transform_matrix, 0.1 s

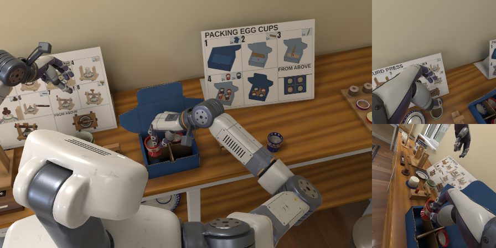R 545 -87 139, 4 25 -97, 41 88 25, 0, tips 14 40 124, 23 53 126, 7 54 125, -10 42 56, -22 42 51. L 657 169 314, 9 -49 -87, -98 -18 0, 50, tips 15 -14 125, 24 -79 126, 6 -79 125, -10 -40 66, -22 -40 60. Base. Camera -213 -158 1065, 67 -1 -74, -6 -100 -3
right matrix: -0.911 0.411 0.043 0.545 0.408 0.877 0.253 -0.087 0.066 0.248 -0.967 0.139; gripper: 0.000; thumb: 0.014 0.040 0.124; index: 0.023 0.053 0.126; middle: 0.007 0.054 0.125; ring: -0.010 0.042 0.056; little: -0.022 0.042 0.051
left matrix: 0.157 -0.984 0.088 0.657 -0.853 -0.180 -0.490 0.169 0.497 0.002 -0.868 0.314; gripper: 0.050; thumb: 0.015 -0.014 0.125; index: 0.024 -0.079 0.126; middle: 0.006 -0.079 0.125; ring: -0.010 -0.040 0.066; little: -0.022 -0.040 0.060
base: 0.000 0.000 0.000

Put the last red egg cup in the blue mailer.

right matrix: -0.918 0.395 0.039 0.545 0.392 0.884 0.253 -0.087 0.066 0.248 -0.967 0.126; thumb: 0.019 0.067 0.111; index: 0.020 0.038 0.120; middle: 0.005 0.042 0.118; little: -0.021 0.042 0.051
left matrix: 0.157 -0.984 0.088 0.657 -0.853 -0.180 -0.490 0.169 0.497 0.002 -0.867 0.314; thumb: 0.015 -0.014 0.124; index: 0.024 -0.078 0.125; ring: -0.010 -0.040 0.067; little: -0.021 -0.039 0.060
